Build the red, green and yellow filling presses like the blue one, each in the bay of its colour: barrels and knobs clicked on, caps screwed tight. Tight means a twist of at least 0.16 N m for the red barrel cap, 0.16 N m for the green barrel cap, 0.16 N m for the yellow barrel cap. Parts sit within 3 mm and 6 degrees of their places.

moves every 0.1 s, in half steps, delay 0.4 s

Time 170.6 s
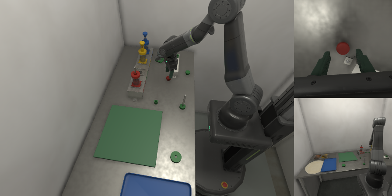C552 R535695453500600500472500596055e572565405

R500524498
R503512496
hold
hold
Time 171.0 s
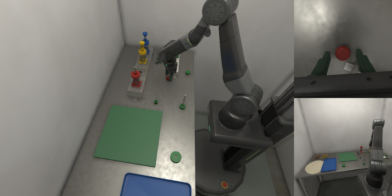C552 R535702453500600500472500596055e567568409

R500498498500500500460
R500498498500500500460
R502498498500500500460
hold
hold
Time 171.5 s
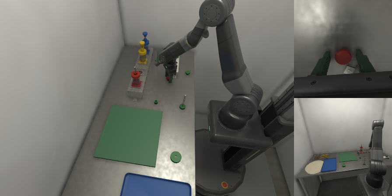C552 R536704452500600500472500596055e566569410

R500498498500500502462
hold
R502498498502500500500
hold
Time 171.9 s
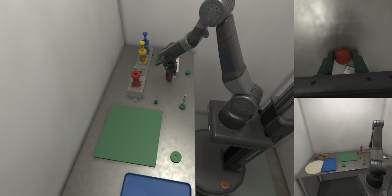C552 R536704452500600500472500596032e566569410

hold
hold
hold
hold
